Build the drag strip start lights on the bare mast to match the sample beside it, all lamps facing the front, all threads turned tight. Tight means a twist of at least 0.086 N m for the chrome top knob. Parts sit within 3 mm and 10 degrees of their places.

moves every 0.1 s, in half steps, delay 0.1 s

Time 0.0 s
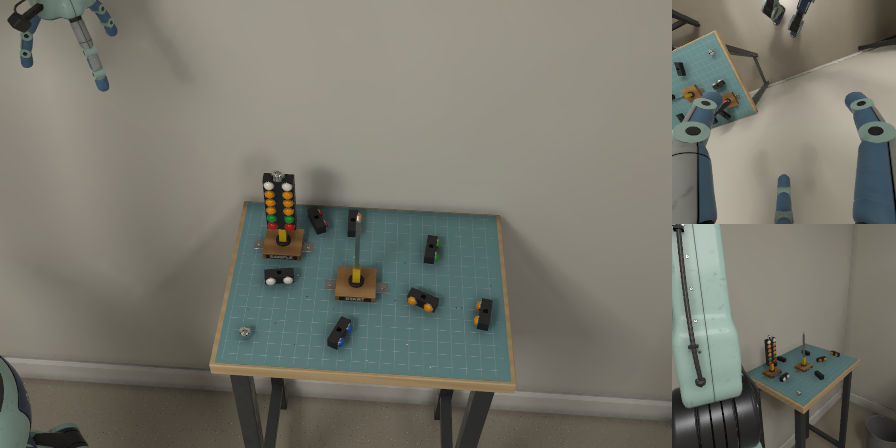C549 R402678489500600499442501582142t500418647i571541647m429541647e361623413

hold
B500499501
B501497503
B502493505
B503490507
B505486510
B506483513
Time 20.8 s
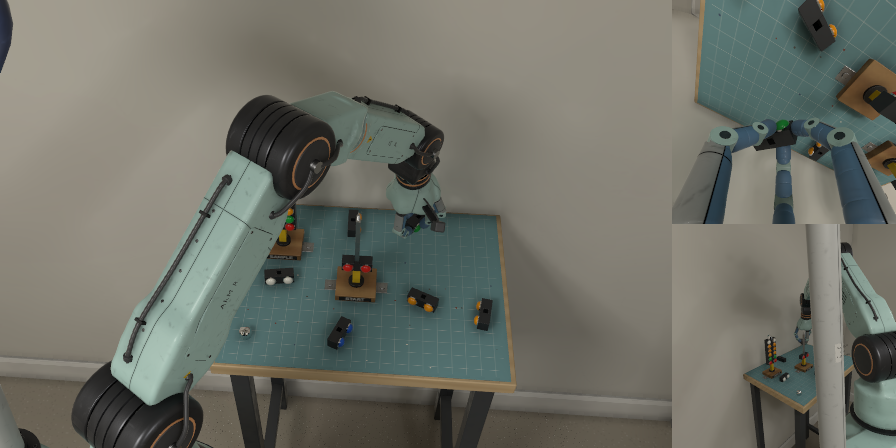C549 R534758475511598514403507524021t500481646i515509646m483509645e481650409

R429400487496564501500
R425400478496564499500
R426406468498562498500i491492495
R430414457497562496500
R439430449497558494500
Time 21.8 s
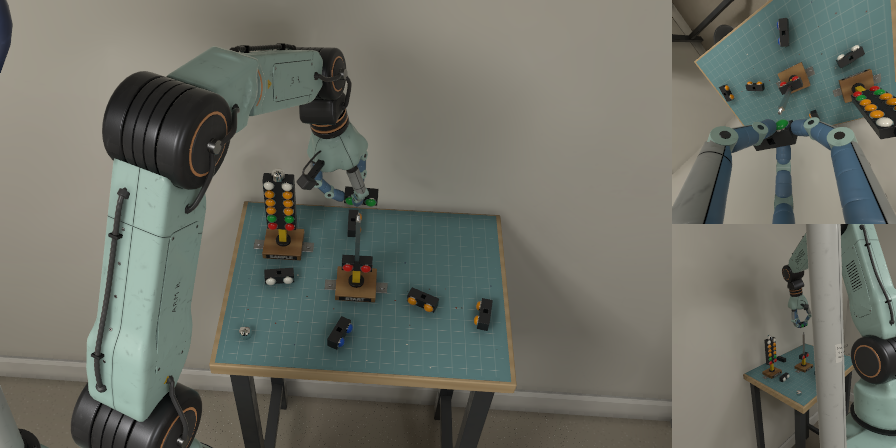C549 R508727460522597499453512588021t500481646i515509646m483509645e458629391

hold
R497512494492498501500
R494524491486498500500
R497528492488498498500
R497528494491498497500t500509496i492492496
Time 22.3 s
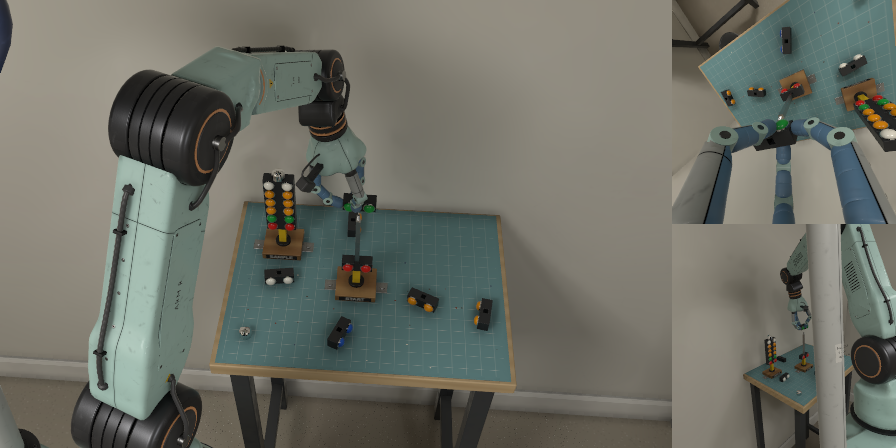C549 R508730459522597493452517586021t500481646i515509646m483509645e459630393

R497528496
R500526498
R500524500
R500526500
R498540500500500498500i491492495m507496497
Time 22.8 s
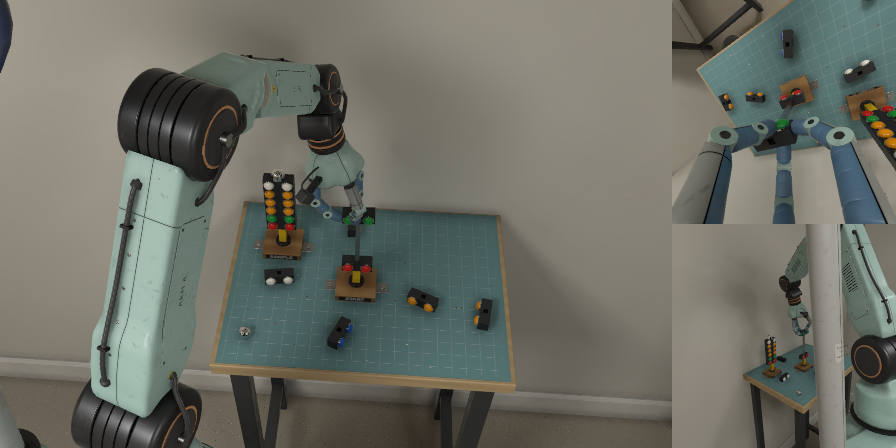C549 R507738458523597490452520585021t500481646i516508646m484509645e460633397

R498554498499500494500
R496556501499500484500
R494556499498500478500
R494556499498498478500
R496560499499500482500
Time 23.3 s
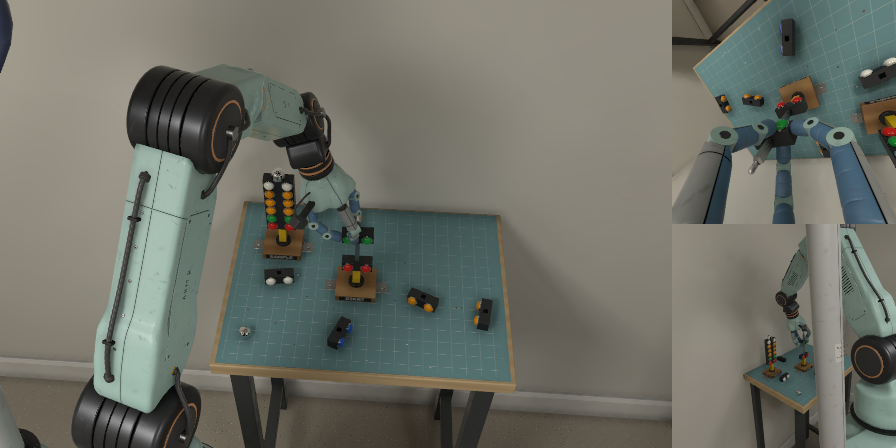C549 R507753458537592489455528585021t500481646i515508646m483509646e460637404

R496558499500500490500
R498552498499500496500
R498538498i493493496m507495496
R498522498
R500510498
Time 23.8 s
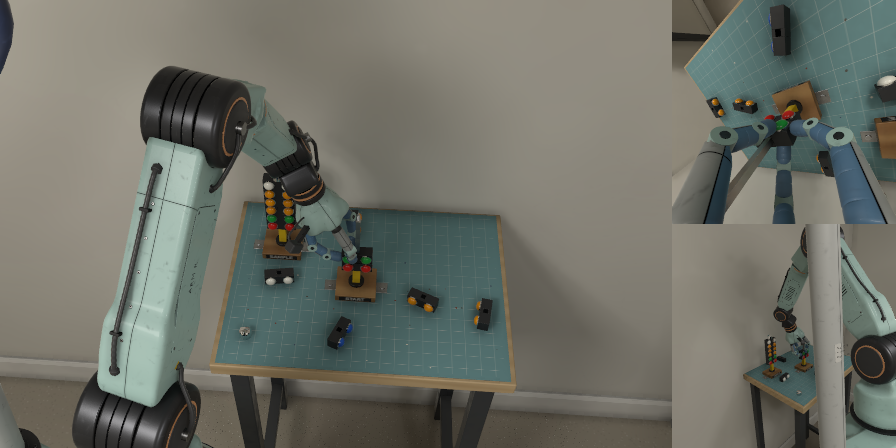C549 R506764458541591489456530585020t500481646i514508645m483509645e461642411

R500506498i494494497
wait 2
Rt500505498i497497499m504498499
Rt500501500i499500500m500500501
Rt500498500i502501500m498501500
Rt500496500i504502500m497502500
Rt500493500i509505501m494504500
Rt500493499i509505501m493505500
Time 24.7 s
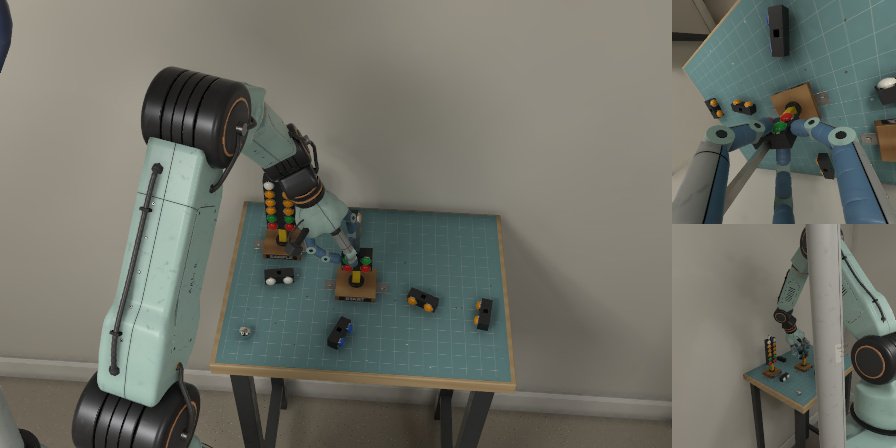C549 R506765458541591489456530585030t500476647i518510645m479511646e461643411

Rt500496500i506504501m496503501
Rt500499500
hold
Rm501500500
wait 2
R500478500
R496456503502502500500
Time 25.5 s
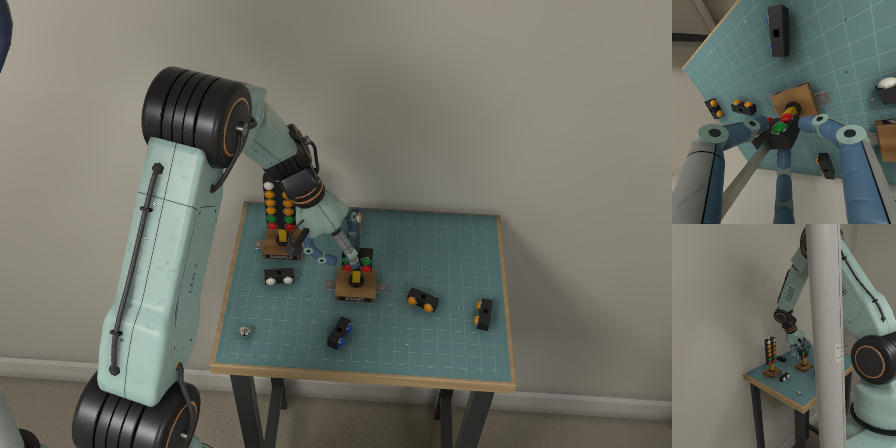C549 R506765458541591489456530585040t500472647i523514646m475514647e461642411

R481442509509508505500
R469440519518516511500
R475434535525524518500
R489430546530530523500
R511430557531532527500
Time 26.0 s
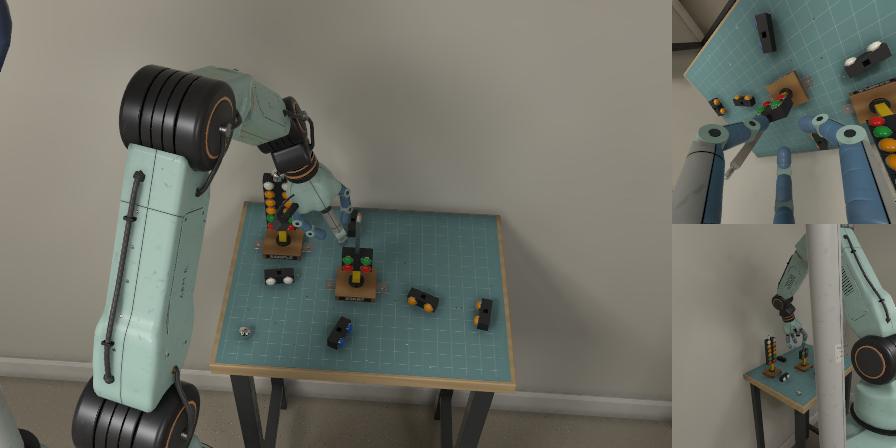C549 R501748464531595498467513594040t500472647i524514646m476514647e458634400

R529434564531532527500
R542456568527530526500
R541486566522526525500
R534526561518522521500
R527558554513518518500
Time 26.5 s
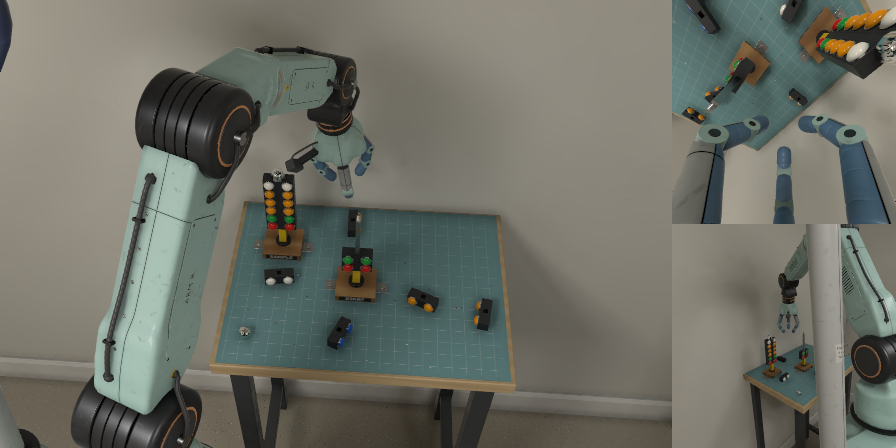C549 R509737481510598516495485599040t500472647i524514646m476514647e466639404

R518590546511514514500
R508608533510510511500
R501612520505506505500
R500608510502502502500
R499584506
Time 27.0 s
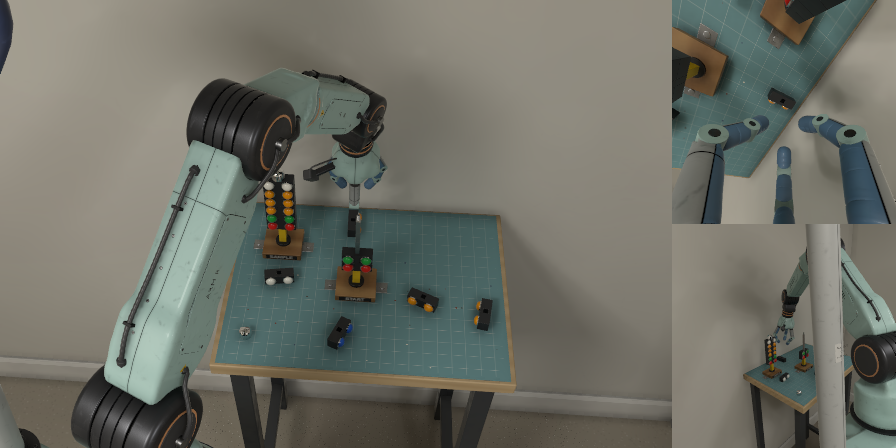C549 R512762491501598522507478597040t500472647i524514646m476514647e475654417

R498558500
R498530498
hold
hold
hold
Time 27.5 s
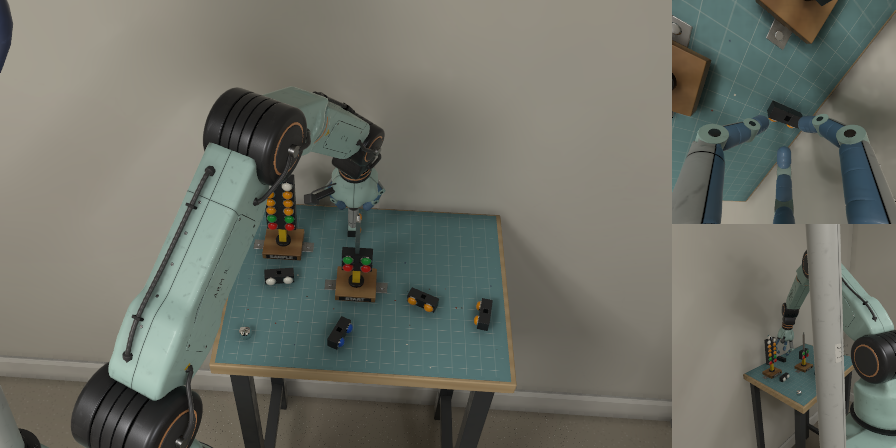C549 R511773492501597522507477597040t500472647i524514646m476514647e476658419

R500526500
R500550500
R500556500
R498542500
R498524498
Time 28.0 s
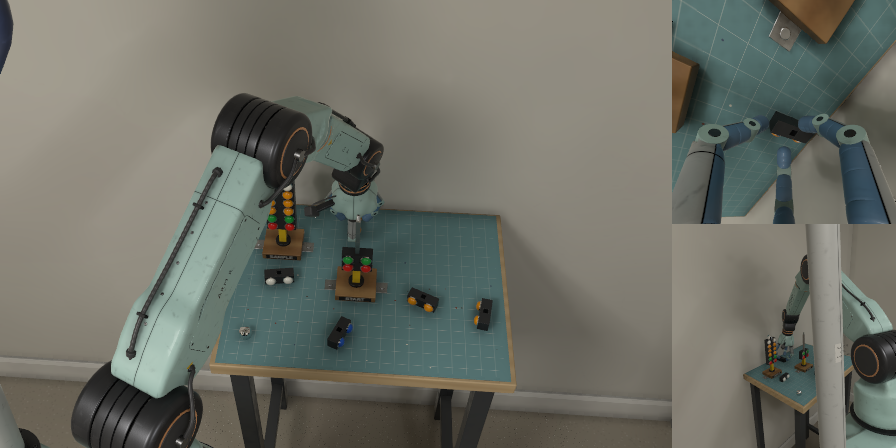C549 R511783492501597522507478597040t500472647i524514646m476514647e478663423

hold
R500500500
Rt500505500i497498500m504497500
hold
Rt500505500i497498500m504497500
Rt500505500i496498500m505498500
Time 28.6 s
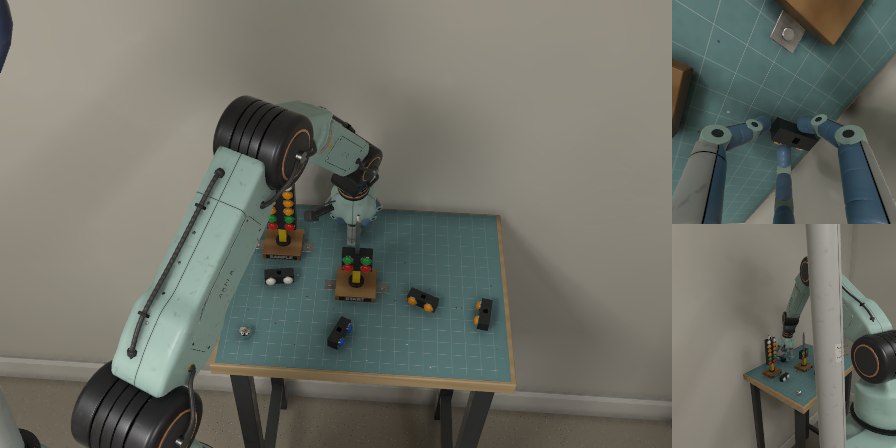C549 R511784492501597522507477597033t500476647i521512646m479512647e478664423

Rt500505500m505498500
Rt500505500i496498500m505498500
Rt500505500i496498500m505497500
Rt500501499i500499500m502499499
Rt500504498i496497498m506496497
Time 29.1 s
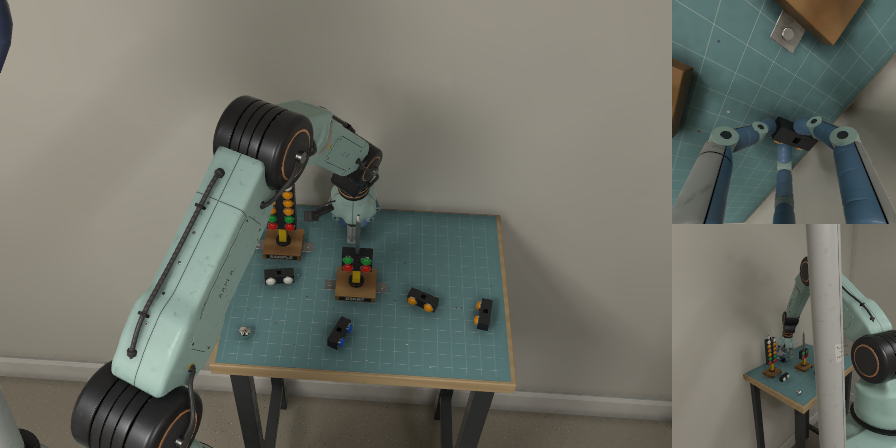C549 R511784492502597523507477597024t500481647i518511647m483511648e478664423

Rt500507496i492495495m510494494
Rt500509496i489494495m511493494
hold
Ri491495496
hold
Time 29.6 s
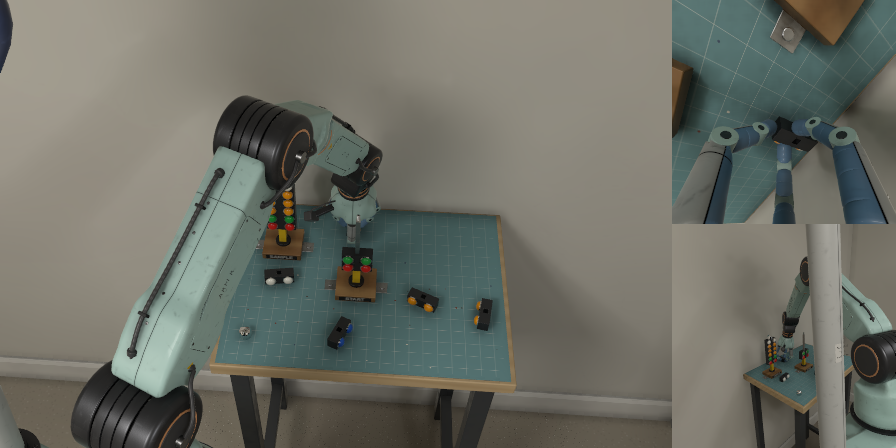C549 R511784492501597522507477597021t500482646i516510646m484510646e478664423

hold
R502478498
R505450495500502500500
R510420486498514502500
R513400478497530505500
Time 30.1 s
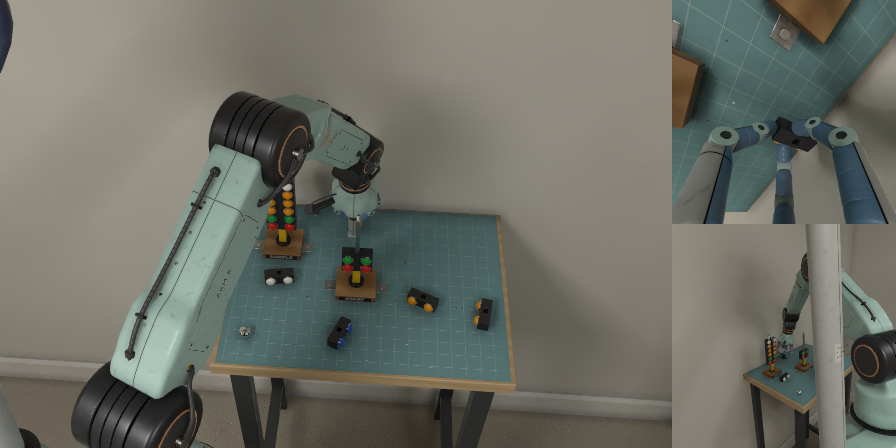C549 R512774490502597522511478597021t500482646i516510646m484509646e477658419

R513390465493548505500
R507390454491564506500
R499392445492576503500
R490398439492584503500
R481404434494588501500
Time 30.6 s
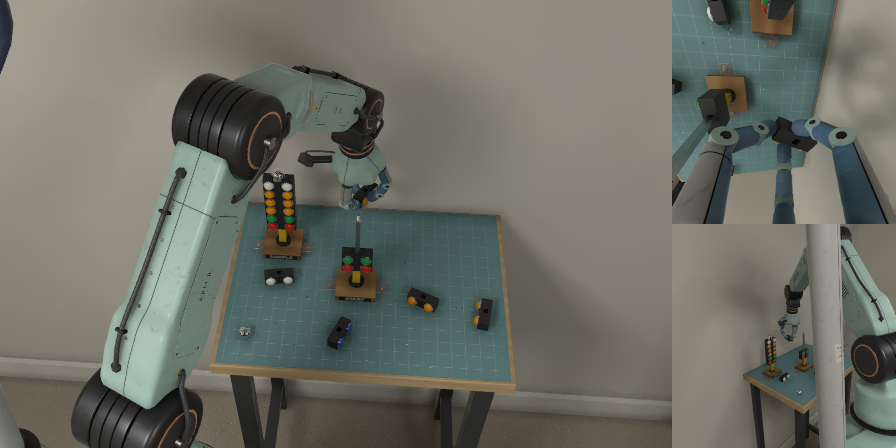C549 R513745477509599514566484574021t500482646i516510646m484509646e468640404

R476410431495590497500
R474420431497590494500
R477430433497586492500
R486456450499568494500
R493480471499546494500
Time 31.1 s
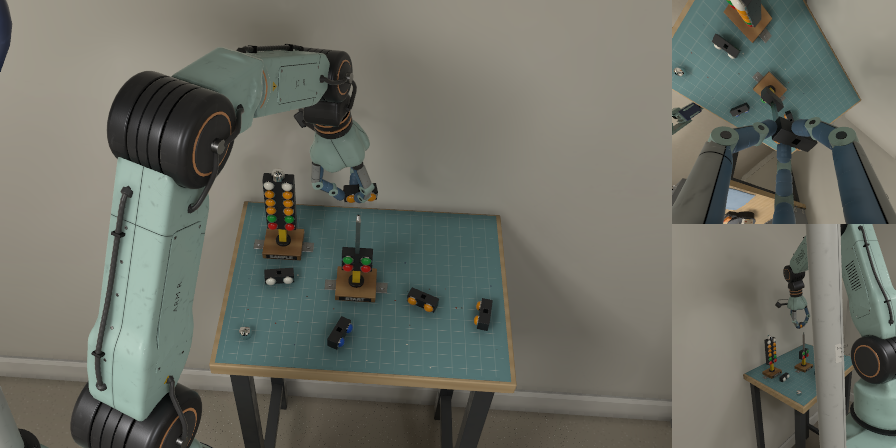C549 R508726461520598502597480513021t500482646i516510646m484509646e459630391

R498496488499522496500
R500500498500508500500
R500500500498502500500
hold
hold
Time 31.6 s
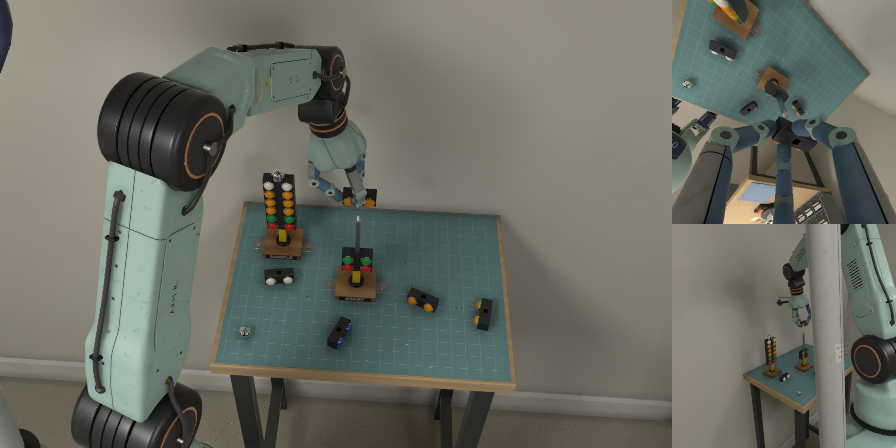C549 R507725459522598499598478498021t500482646i516510646m484509646e457628389

R500514500494500501500
R500528500488500500500
R500534502488500500500
R498532500492500499500
R498528498
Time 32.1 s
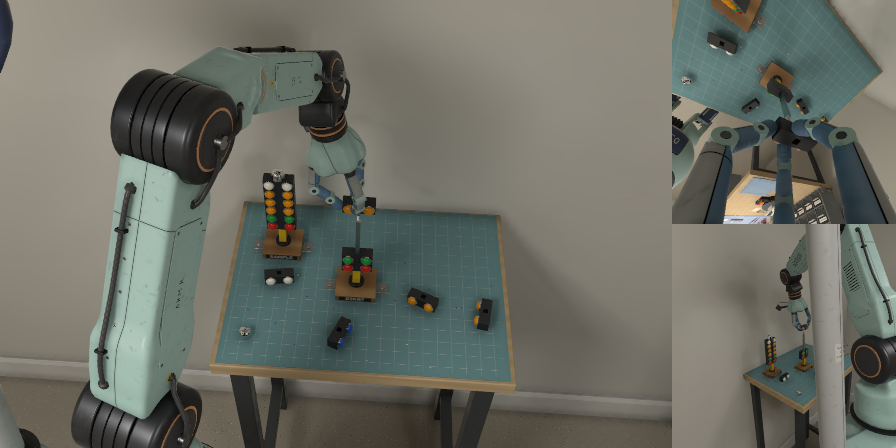C549 R507732458522597491598478499021t500482646i516510646m484509646e459631394

R500526498
R500522502
R500524502
R500536500
R500552500
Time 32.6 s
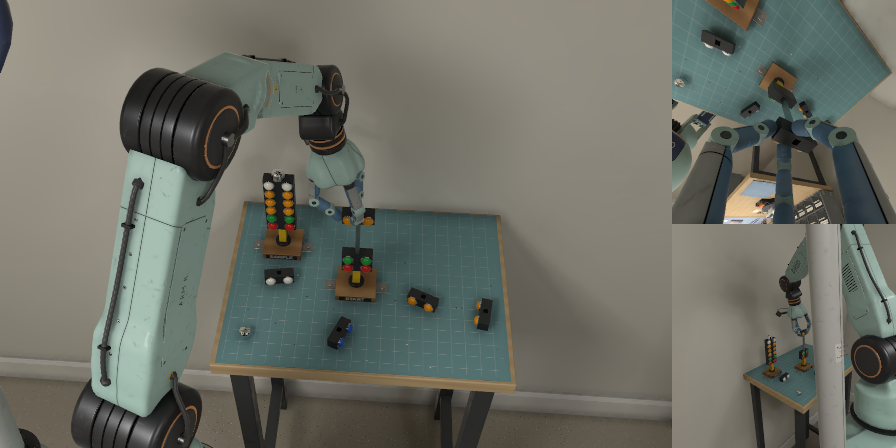C549 R507738458522597491598478499021t500482646i516509645m484509646e460633397

R500564500
R500566500i493495497m511493495
R500560500
R500548500
R500534500
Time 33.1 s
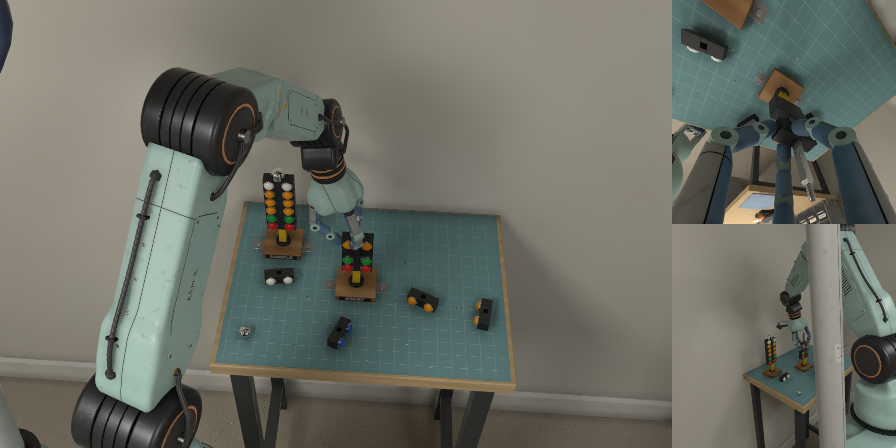C549 R507755458522597490598478499021t500482646i516509646m484509647e464639405

R500520500
R500510500
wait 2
Rt500504498i496497498m506496497
Rt500499500i499500500m500499500
Rt500498500i502501500m498501500
Rt500496500i504502500m497502500
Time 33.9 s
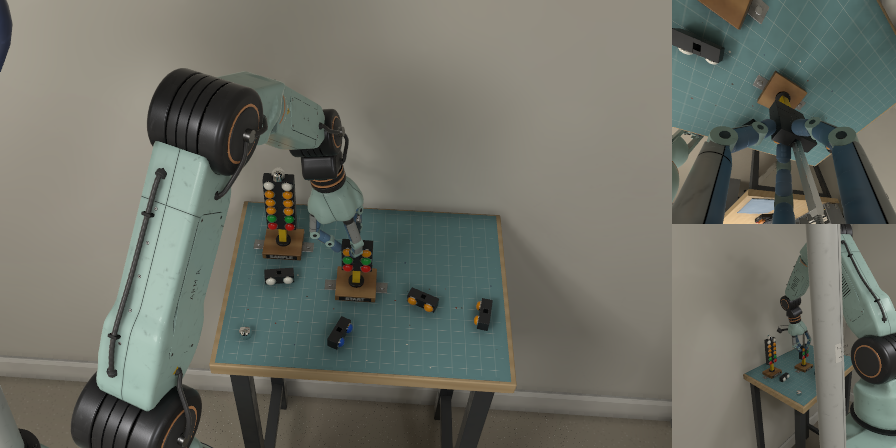C549 R507758458522597491598478499024t500480646i517510646m482510647e465640406

Rt500492500i508504500m493505500
Rt500492500m492505500
Rt500495500i504503501m495503500
hold
hold
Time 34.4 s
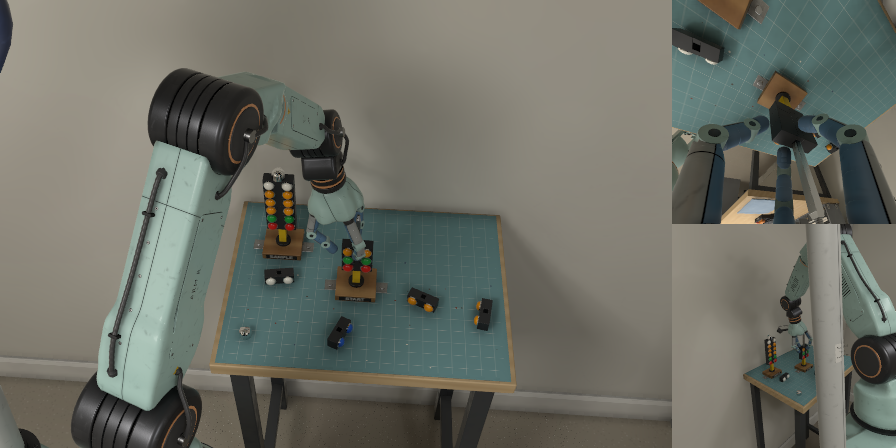C549 R507758458522597491598478499040t500472646i524514647m475514647e465640406

Rm501500500
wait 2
R500474500t500498500i502501500m498501500
R502444500500502500500
R508412499502510502500t500498500
R520392497505518503500
R541396491507532507500
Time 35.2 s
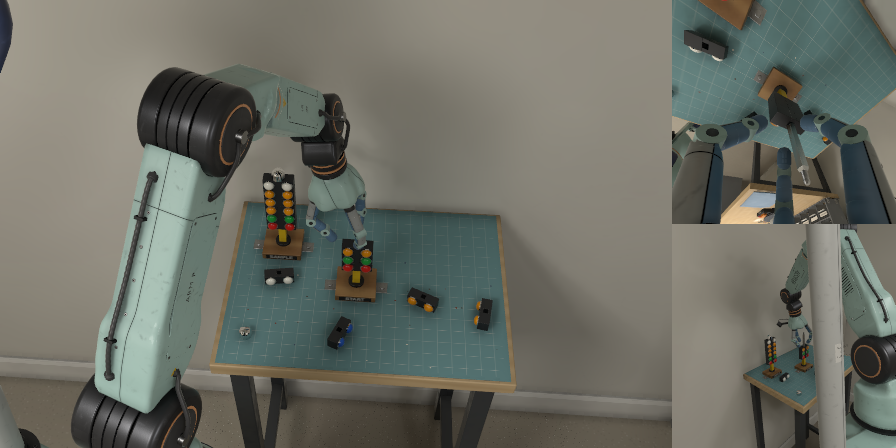C549 R508744458521597491598479494044t500470646i526515647m474515647e462634398

R561422486512548508500
R579464477514560510500
R590500471514568510500
R594542470512570510500
R589576473510566511500
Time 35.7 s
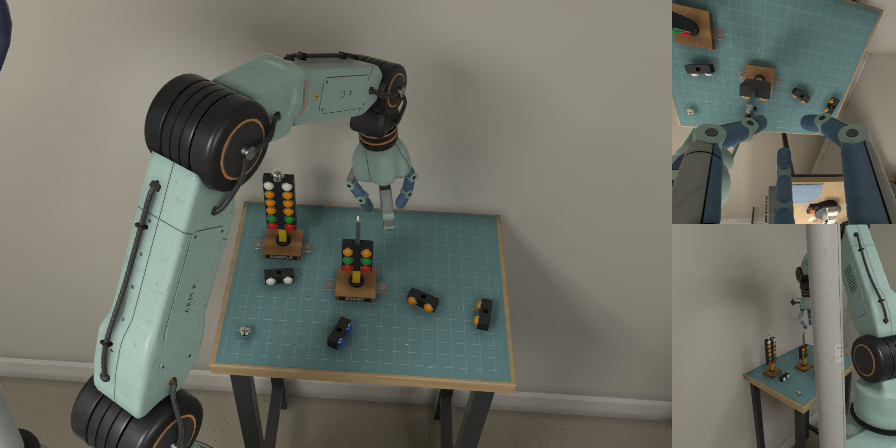C549 R527732453509600495583490445045t500470646i526515647m474515647e472636396

R574602482510554509500
R555614491507540505500
R536622496505530503500
R520618501502520502500
R510596500502510500500
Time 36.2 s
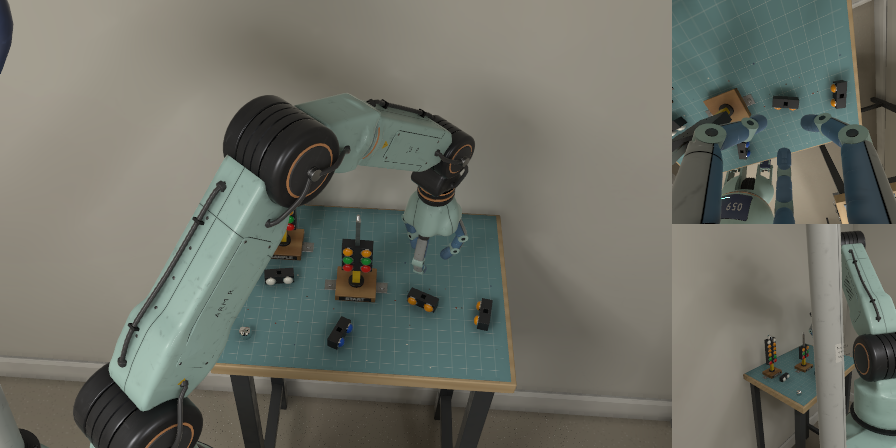C549 R543761449500600499553499415045t500470646i526515647m474515647e489652404

R502566502502504500500
R498532500
R498512500
R500500500
hold
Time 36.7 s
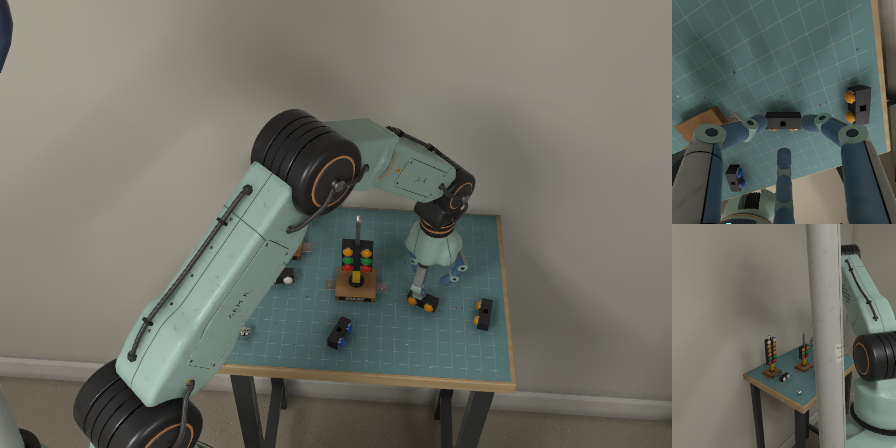C549 R544773449500600500550500414045t500470646i526515647m474515647e492656406

R500504500
R498526500
R498548498500498500500
R498552498
R500542500
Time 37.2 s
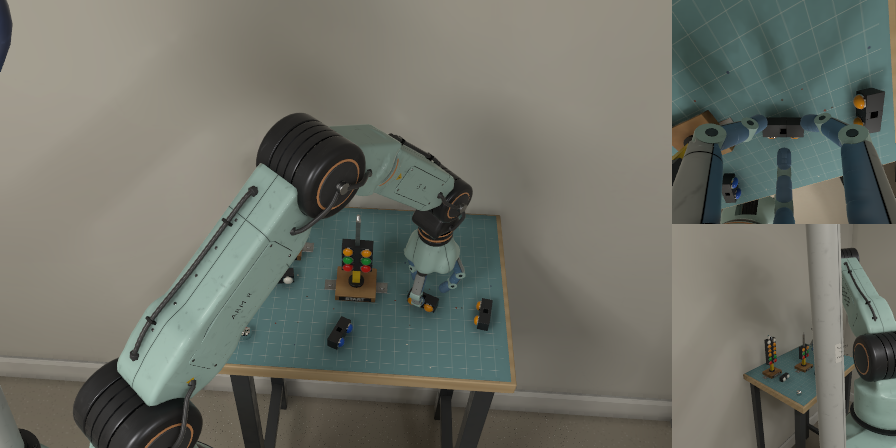C549 R543781449500600500551500414045t500470646i526515647m474515647e494660408

R500524500
hold
hold
R500500500t500504500i496497500m504497500
hold
Rt500504500i496497500m505497500
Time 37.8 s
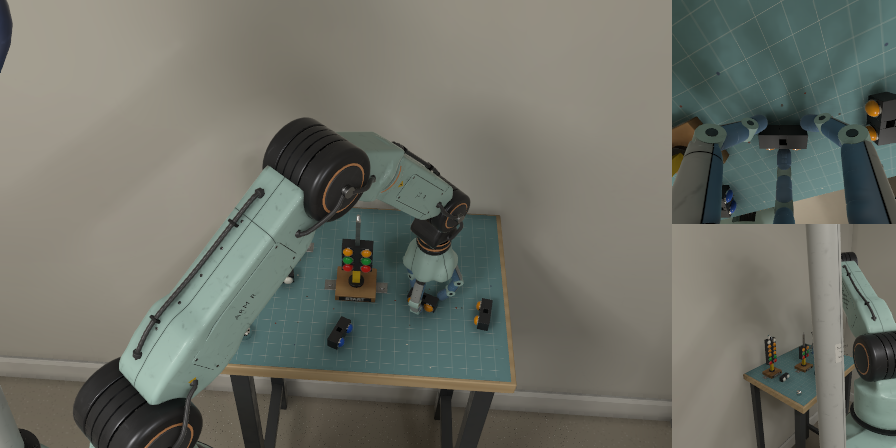C549 R543784449500600500551500414041t500472646i524514647m475514647e495662409

Rt500504500i495497500m505497500
Rt500504500i495498500m505497500
Rt500504500i495498500m505497500
Rt500504501i495497500m501500500
Rt500505500i499500499
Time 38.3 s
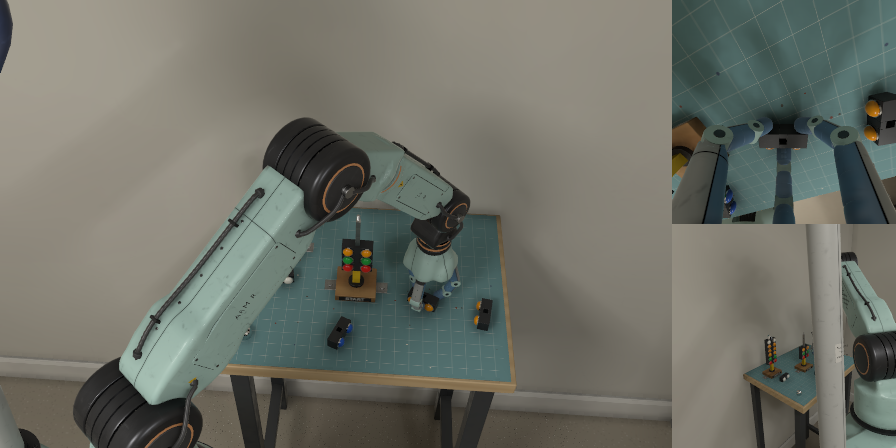C549 R543784449500600500551500414029t500477647i519511647m481511647e495662409

Rt500506500
hold
Rt500503498i493497498m507495497
Rt500505497i490494497m511492495
Rt500508496i487493495m514490493
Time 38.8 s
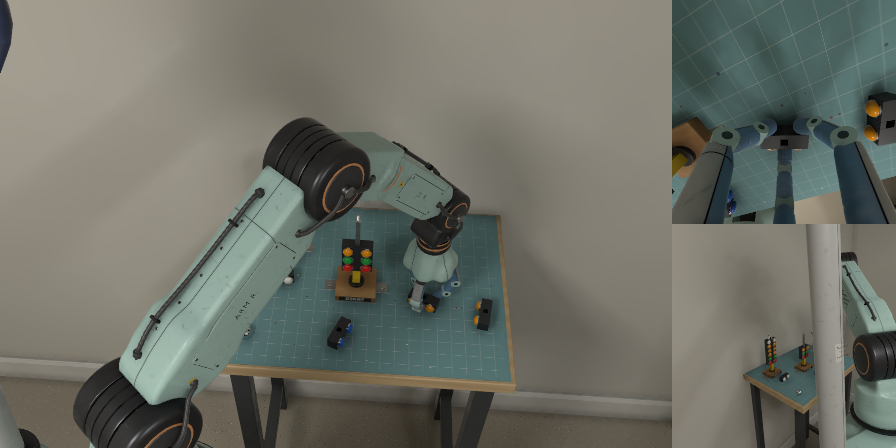C549 R543784449500600500551500414025t500482647i517509646m480512647e495662409

Ri490496496m514491493
Ri492501497
Rt500505498i494503498m513492494
Ri493504498m513491494
R500496500
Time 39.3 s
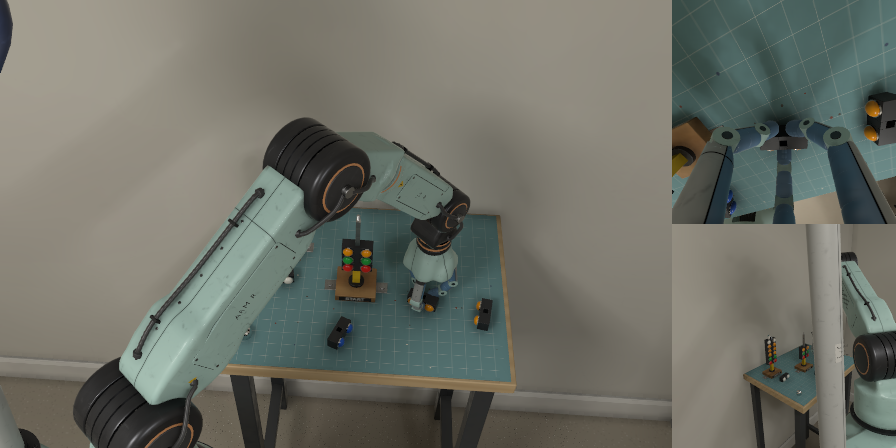C549 R543784449500600500551500414019t500485645i513504644m481512647e495662409

R500478500
R498454502500496500500
R493424509498490500500t499504498i493504498m513490493
R487402516496484501500
R476392526496482503500
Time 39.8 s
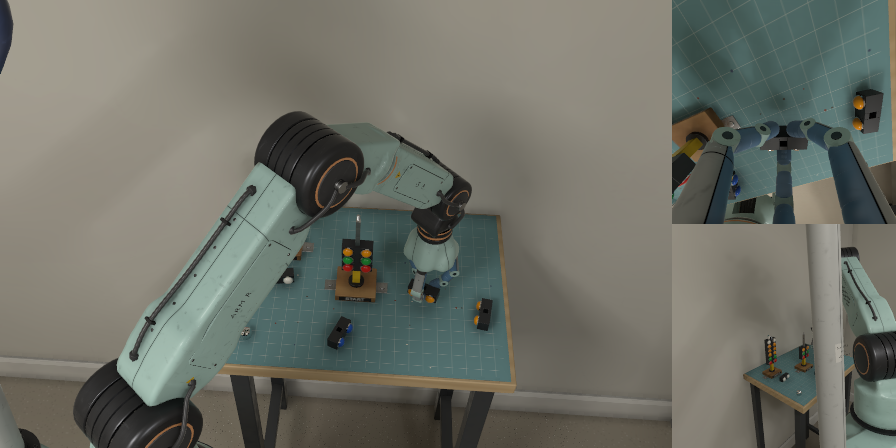C549 R542772450500600499556499417019t500485645i512506644m480511647e490654406

R467394532496482503500i493497497m514492494
R460392537496480503500
R453396534494482503500
R442400532496482503500
R434406527496480501500
